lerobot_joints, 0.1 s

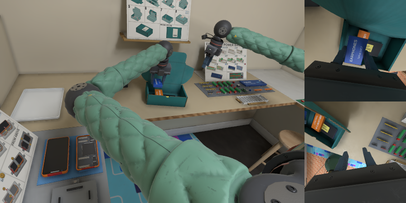R joints 83 66 -74 106 -92 93 -159, 760 -424 232, 12 6 -99, 32 -95 -1, 44. L joints 77 12 -77 84 68 -90 42, 849 -156 118, 16 -9 -98, -45 -89 0, 51. Torso joints 608. Base. Camera 122 426 600, 66 -51 -56, -54 -83 13
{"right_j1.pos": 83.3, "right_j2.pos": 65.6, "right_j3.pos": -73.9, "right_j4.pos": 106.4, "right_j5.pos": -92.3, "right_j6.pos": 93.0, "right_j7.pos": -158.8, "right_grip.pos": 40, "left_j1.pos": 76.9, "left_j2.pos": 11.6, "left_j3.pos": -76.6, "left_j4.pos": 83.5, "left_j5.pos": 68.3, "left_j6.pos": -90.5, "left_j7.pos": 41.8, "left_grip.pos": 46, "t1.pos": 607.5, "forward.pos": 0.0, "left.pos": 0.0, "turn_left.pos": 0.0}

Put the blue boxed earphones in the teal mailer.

{"right_j1.pos": 83.3, "right_j2.pos": 65.6, "right_j3.pos": -73.9, "right_j4.pos": 106.4, "right_j5.pos": -92.3, "right_j6.pos": 93.0, "right_j7.pos": -158.8, "right_grip.pos": 40, "left_j1.pos": 77.2, "left_j2.pos": 7.7, "left_j3.pos": -77.6, "left_j4.pos": 82.6, "left_j5.pos": 68.1, "left_j6.pos": -90.2, "left_j7.pos": 43.6, "left_grip.pos": 39, "t1.pos": 607.6, "forward.pos": 0.0, "left.pos": 0.0, "turn_left.pos": 0.0}
